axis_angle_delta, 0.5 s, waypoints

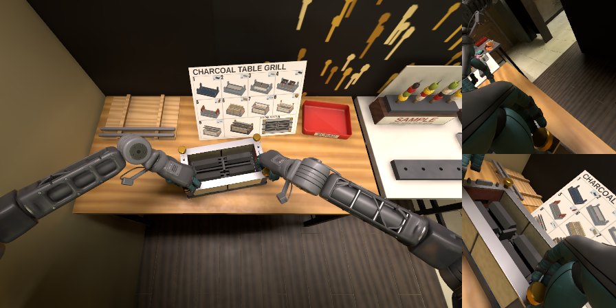R 462 -118 128, 2 0 -100, 80 60 2, 32, tips 15 23 124, 23 70 125, 6 71 126, -10 40 65. L 410 155 129, -2 -2 -100, 26 96 -2, 33, tips 15 -23 124, 24 -70 125, 6 -71 125, -10 -40 65. Base. Head 1 66. Camera 219 1 824, 40 0 -91, 1 -100 0

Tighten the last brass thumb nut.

right position: 0.2 -0.1 0.1; rotation: 0.01 0.01 1.00 43.3; gripper: 3.3; thumb: 0.0 0.0 0.0; index: 0.0 0.0 0.0; middle: 0.0 0.0 0.0; ring: 0.0 0.0 0.0
left position: -0.2 -0.1 -0.1; rotation: 0.00 -0.01 1.00 43.5; gripper: 3.3; thumb: 0.0 0.0 0.0; index: 0.0 0.0 0.0; middle: 0.0 0.0 0.0; ring: 0.0 0.0 0.0
base: 0.0 0.0 0.0
head: 0.1 0.0
